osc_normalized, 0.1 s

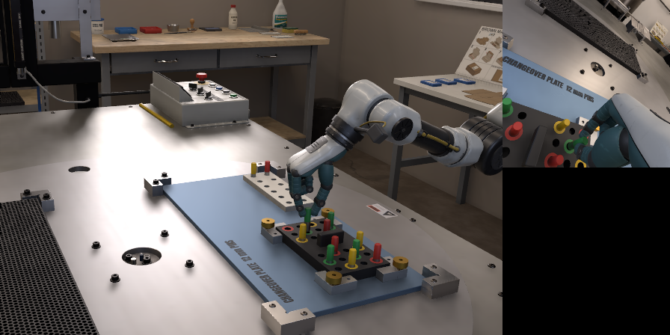R 619 -406 77, 0 0 -100, 86 -51 0, 1, tips 15 34 124, 16 56 126, 6 45 62, -10 43 56, -22 42 51. Base. Camera 1425 316 533, -64 -70 -33, -75 67 4

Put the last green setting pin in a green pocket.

[-0.001, -0.001, -0.013, 0.000, 0.000, 0.000, 1.00, 0.000, 0.000, 0.000, 0.000, 0.000, 0.000, 0.000, 0.000, 0.000, 0.000, 0.000, 0.000, 0.000, 0.000, 0.000, 0.000, 0.000, 0.000]
